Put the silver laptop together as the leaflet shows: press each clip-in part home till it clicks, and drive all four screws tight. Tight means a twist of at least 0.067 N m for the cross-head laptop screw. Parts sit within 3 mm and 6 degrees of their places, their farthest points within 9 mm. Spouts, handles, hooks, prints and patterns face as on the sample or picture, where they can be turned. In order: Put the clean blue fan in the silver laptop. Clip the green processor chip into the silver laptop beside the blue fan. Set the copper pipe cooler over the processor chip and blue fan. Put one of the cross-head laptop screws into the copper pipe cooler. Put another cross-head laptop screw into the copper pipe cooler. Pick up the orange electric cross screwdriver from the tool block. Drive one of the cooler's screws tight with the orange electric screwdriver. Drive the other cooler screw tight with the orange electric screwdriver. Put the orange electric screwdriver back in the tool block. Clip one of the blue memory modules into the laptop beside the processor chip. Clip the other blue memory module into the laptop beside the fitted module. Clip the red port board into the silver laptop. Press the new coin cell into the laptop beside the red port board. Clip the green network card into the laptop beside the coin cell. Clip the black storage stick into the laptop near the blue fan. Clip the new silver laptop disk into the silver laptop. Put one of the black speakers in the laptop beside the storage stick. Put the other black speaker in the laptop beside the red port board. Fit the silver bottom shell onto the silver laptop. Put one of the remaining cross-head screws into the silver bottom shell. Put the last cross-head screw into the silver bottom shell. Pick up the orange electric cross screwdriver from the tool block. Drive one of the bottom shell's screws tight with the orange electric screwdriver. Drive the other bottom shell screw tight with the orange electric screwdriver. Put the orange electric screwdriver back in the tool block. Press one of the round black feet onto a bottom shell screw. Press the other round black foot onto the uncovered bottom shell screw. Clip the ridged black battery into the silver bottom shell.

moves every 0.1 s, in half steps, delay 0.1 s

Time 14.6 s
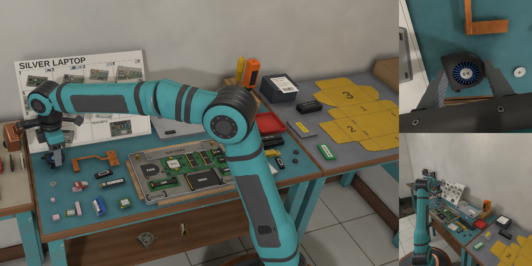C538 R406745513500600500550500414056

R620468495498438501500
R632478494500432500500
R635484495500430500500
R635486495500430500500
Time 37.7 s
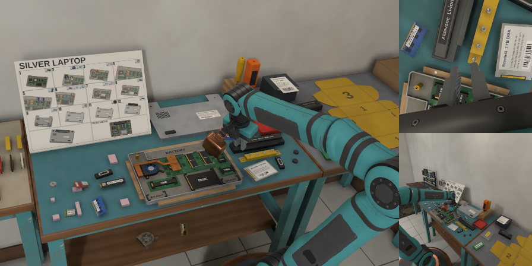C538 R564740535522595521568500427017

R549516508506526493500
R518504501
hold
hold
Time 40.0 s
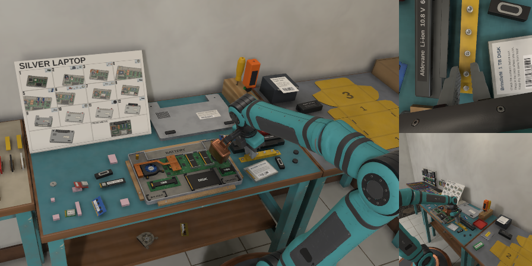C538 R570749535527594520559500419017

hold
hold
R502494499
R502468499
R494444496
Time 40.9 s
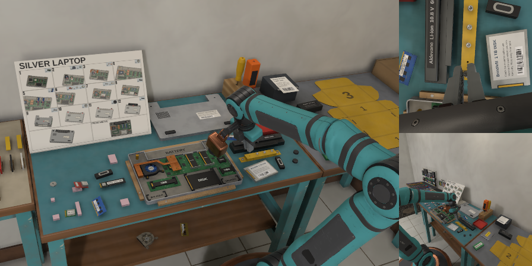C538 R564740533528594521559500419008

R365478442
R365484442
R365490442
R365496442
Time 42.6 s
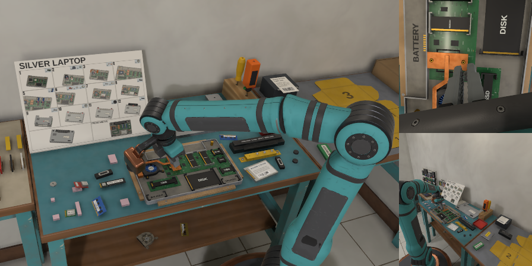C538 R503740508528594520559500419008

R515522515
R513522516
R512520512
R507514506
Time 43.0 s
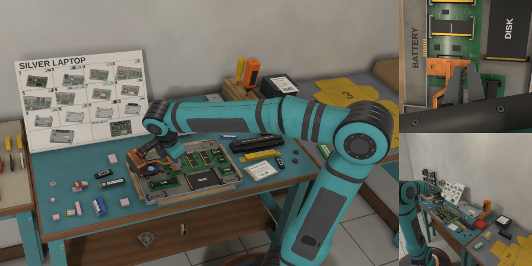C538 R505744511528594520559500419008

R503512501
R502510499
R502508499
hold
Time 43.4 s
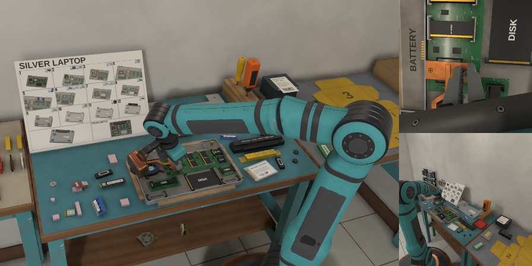C538 R505746511528594520559500419008

hold
R502500499500500500510
R502500499500500500508
hold
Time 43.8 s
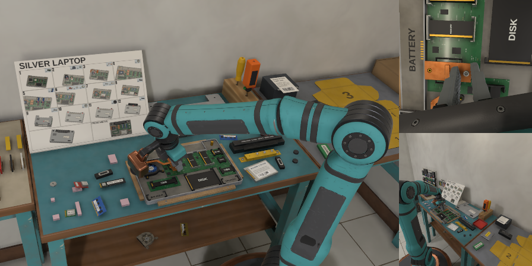C538 R505747511528594520559500419018

hold
R502496499
R502472499
R507446501
R540442513
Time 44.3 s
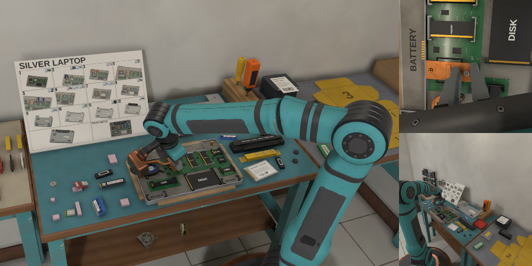C538 R505743511528594520559500419016

R580458529
R613480541
R623488546
R623490546
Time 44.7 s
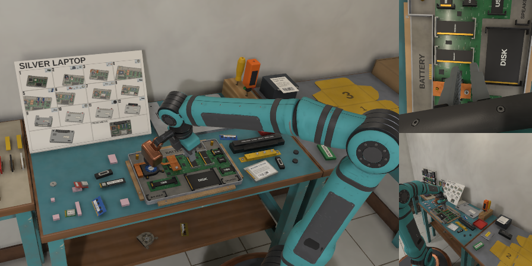C538 R518738516527594520559500419016

R623492546
R625492545
R625496545
R626498547
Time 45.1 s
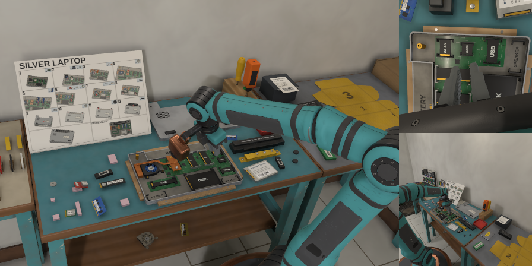C538 R541737525527594520559500419016

R624502547
R623508546
R623514546
R623522544
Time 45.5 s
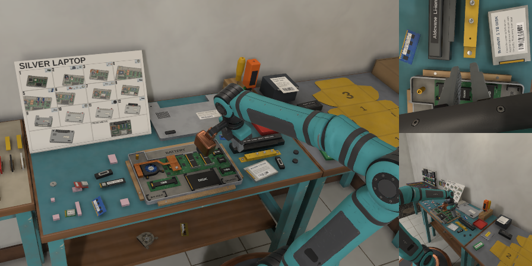C538 R561738532527594520559500420016

R615528541
R582522529
R544514516
hold
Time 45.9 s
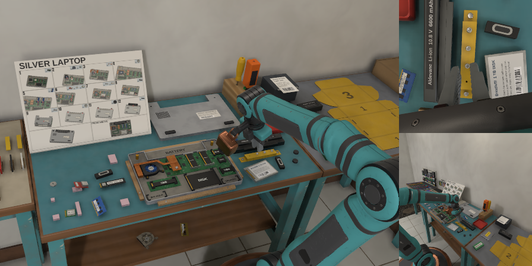C538 R576742538527594520559500419016

hold
hold
hold
R502518499
R502536499
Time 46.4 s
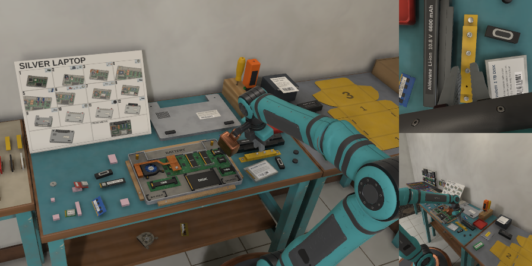C538 R576743538528594520559500419016

R502540499
R502526499
hold
R501500497
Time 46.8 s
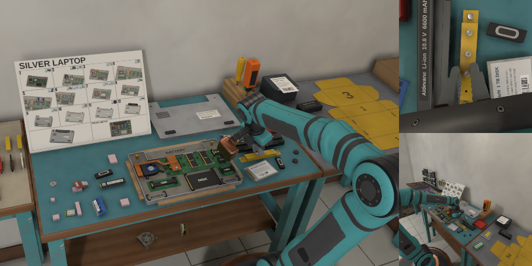C538 R577749538528594520559500419016

hold
R501498497500500500484
hold
hold
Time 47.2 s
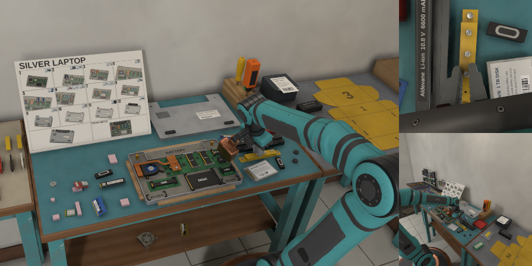C538 R577749538528594520559500419008

hold
R499494498
R499468498
R492444497
R459436489
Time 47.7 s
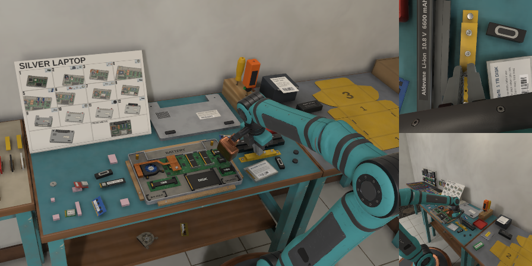C538 R577746538528594520559500419008

R416448481
R382464474
R368472471
R365478468
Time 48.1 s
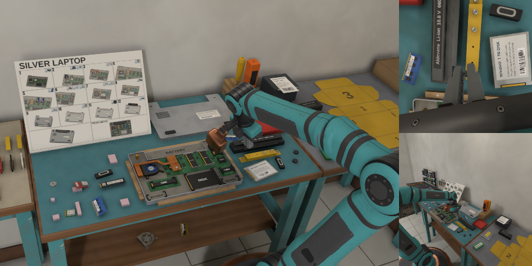C538 R560737535528594520559500419008

R363482469
R363488469
R363492469
R363498469
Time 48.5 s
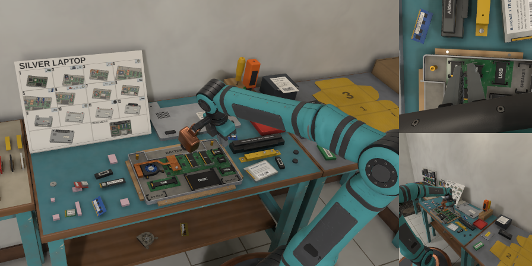C538 R540735531528594520559500419008

R363502469
R363508469
R363514469
R365524468
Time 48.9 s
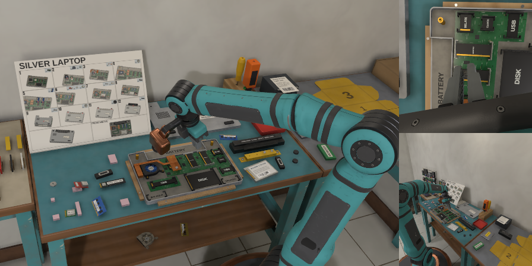C538 R518735526528594520559500419008

R373532471
R411526479
R454516489
hold
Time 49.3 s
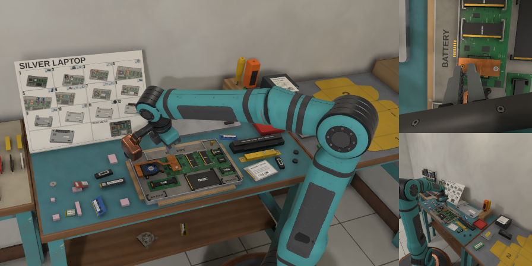C538 R498740522528594520559499419008

hold
R502498499
hold
R503502503
R508510509
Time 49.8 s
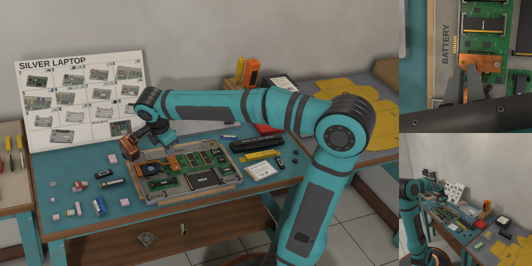C538 R497740521528594520559500419008

R514518513
R516522517
R514520513
R508516509
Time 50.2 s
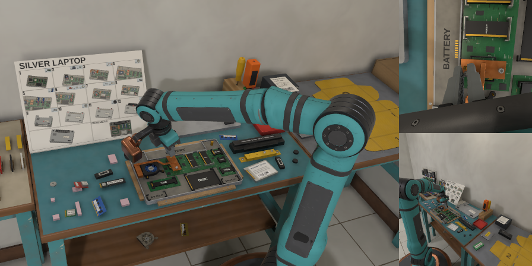C538 R500744524528594520559500419008

R506514504
R503512501
R502510499
hold
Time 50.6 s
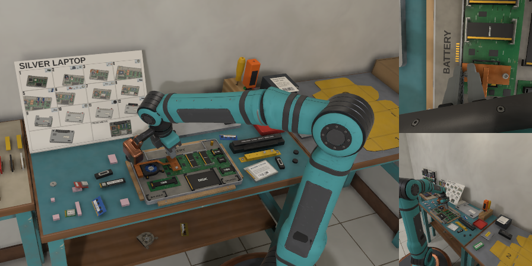C538 R500746525528594520559500419008

hold
hold
R502500499500500500510
R502500499500500500508
hold
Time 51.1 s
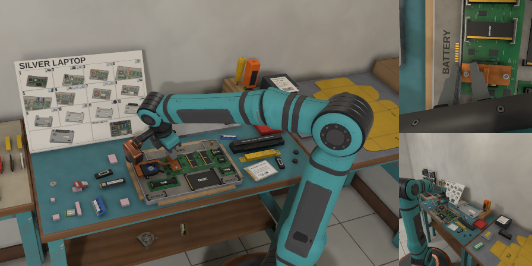C538 R500747525528594520559500419016

hold
R502484499
R502458499
R510424509501506502500
R526402526500518504500
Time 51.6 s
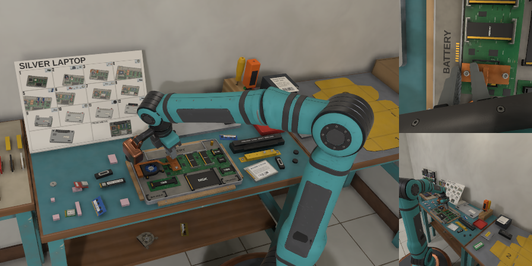C538 R500745525528594520559499419016

R540390544498528505540
R550388553496534506540
R553390558496538506532
R555392559498538505500
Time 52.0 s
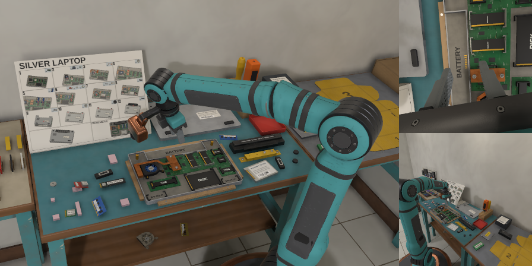C538 R505728530528595515549500413052

R557394563498540505500
R560398564499542507500
R563402567499544507500
R565408570499544507500
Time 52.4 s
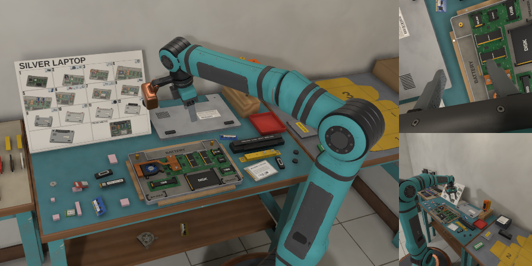C538 R514710541526596507527500404063

R567414576499546507500
R569420582501550508500
R573430586502552510500
R577440589502556510500
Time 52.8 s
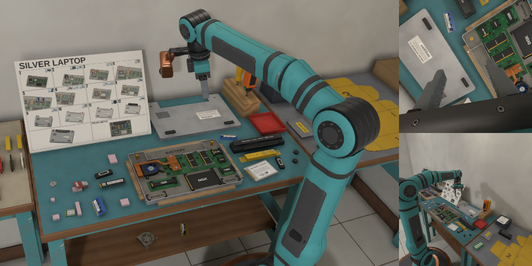C538 R526694555522598499496500400063

R580454592502558510500
R582470598504560509500
R583484599506560508500
R584494601506560508500
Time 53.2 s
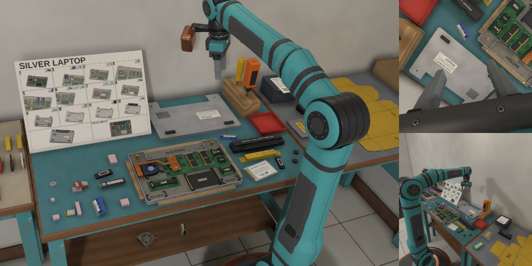C538 R538687569515599494467499405063

R584502601506560508500
R585506603508562509500
R585510603510562509500
R585514603511562506500
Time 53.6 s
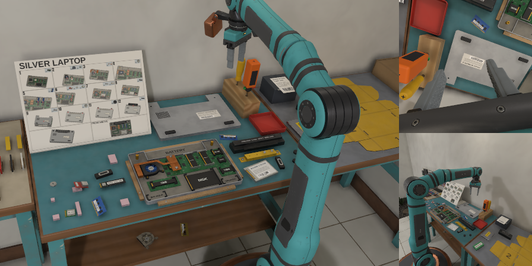C538 R552687586507600493436499423063

R583518604511560506500
R582524602510560504500
R568522584510548502500
R543516551507530501500
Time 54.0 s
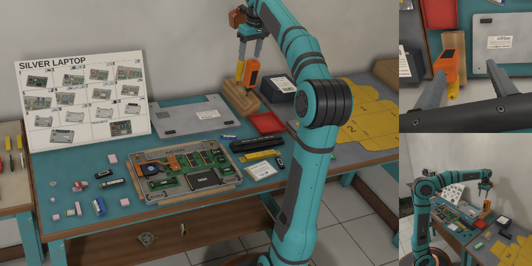C538 R568690606500600498411499454063

hold
hold
R497498497
R497498497500500500500
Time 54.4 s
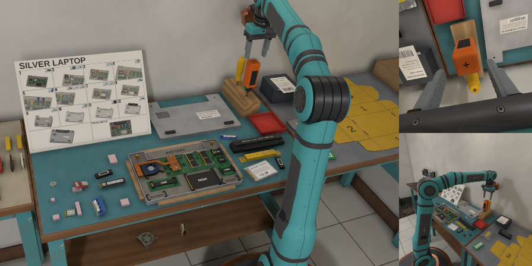C538 R572692610500600500407500462063

R497504499
R498526496
R498554496
R498576496
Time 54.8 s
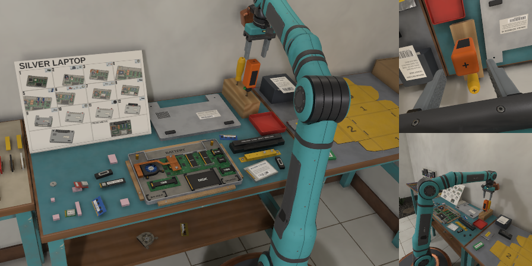C538 R572694610500600500407500462063

R498584496
R499584498
R498580496
R498560496
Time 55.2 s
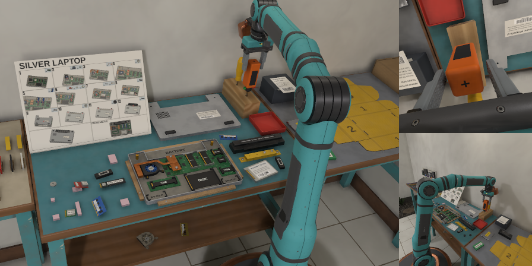C538 R572707610500600500407500462063

R498536496
R501512497500498500500
hold
hold
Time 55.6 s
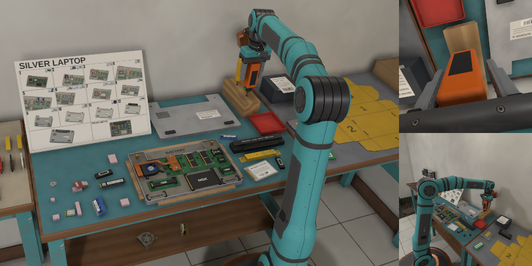C538 R572715610500600500408500462063

hold
R498496496500500500462
hold
hold
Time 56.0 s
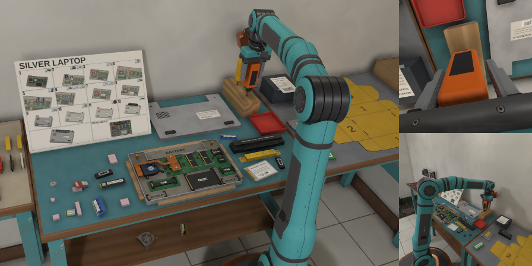C538 R572715610500600500408500461054

R499498498
R499490498
R499452498
R499404498
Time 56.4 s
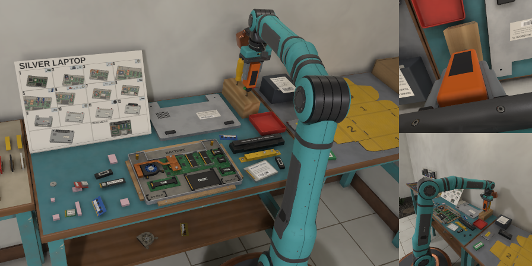C538 R572715610500600499408499461042

R499366498
R496356491
R475394461
R451438425
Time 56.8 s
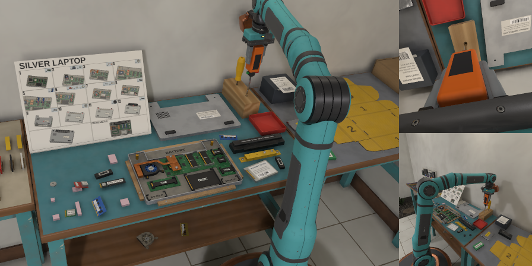C538 R571693609500600500408499461042

R431474394
R425486384
R425490384
R426492386
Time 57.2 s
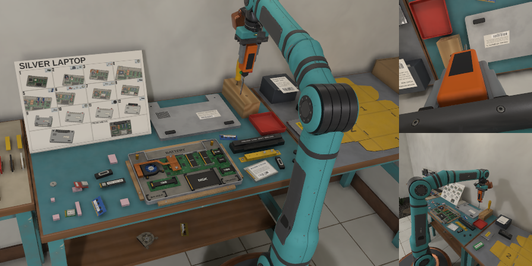C538 R561690594500600500408500461042

R425492384
R425492384
R423492385
R423494385
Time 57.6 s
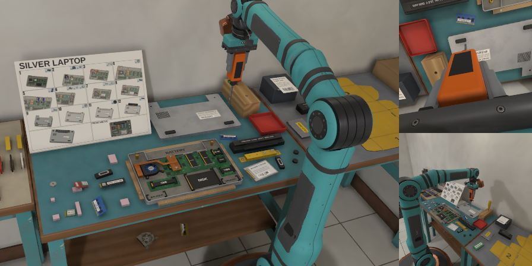C538 R548689575500600500408500461042

R423496385
R425496384
R425498384
R426500386
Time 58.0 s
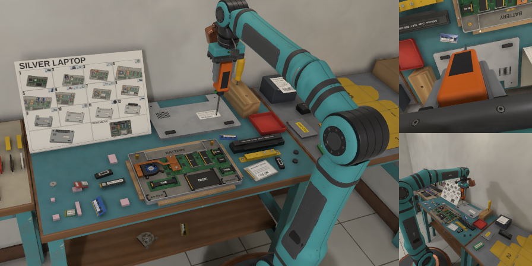C538 R534689554500600500408500461042

R426506386
R426514386
R427522388
R427530390
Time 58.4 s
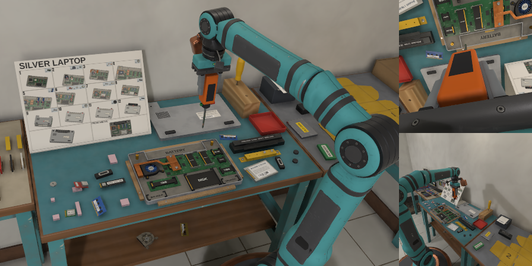C538 R521692535500600500408500461042

R431540392
R432552396
R436564401
R440570410
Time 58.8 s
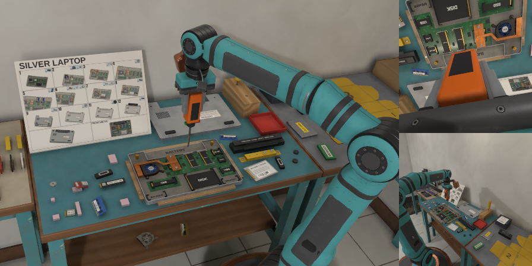C538 R511698520500600500408500461042

R460552437
R479528465
hold
hold
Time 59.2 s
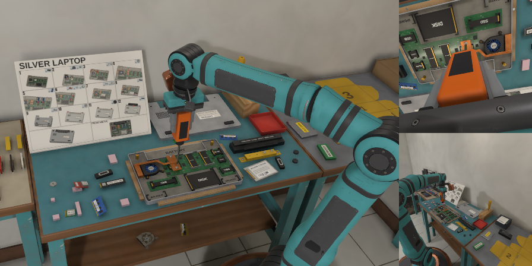C538 R504707510500600500408500461042

hold
R500506500502500499500
R500514500
R500520500
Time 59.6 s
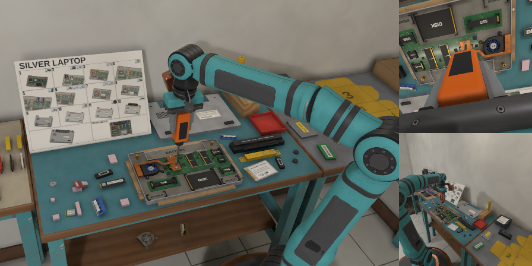C538 R504708510500600500408500461042

R500518500
R500516500
R501514497
hold
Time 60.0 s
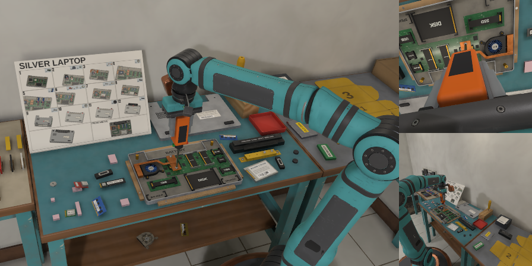C538 R504711510501600500408501461042

hold
hold
hold
hold
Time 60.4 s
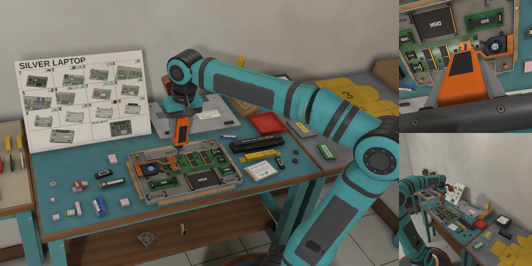C538 R504711510501600501408501461042

hold
hold
hold
hold
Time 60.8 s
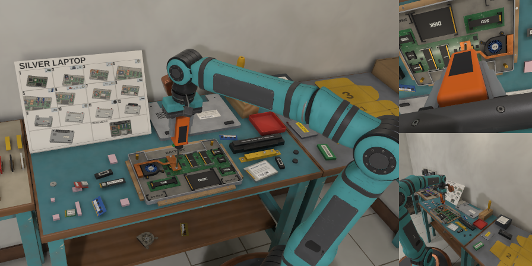C538 R504711510501600501408501461042

hold
hold
hold
hold
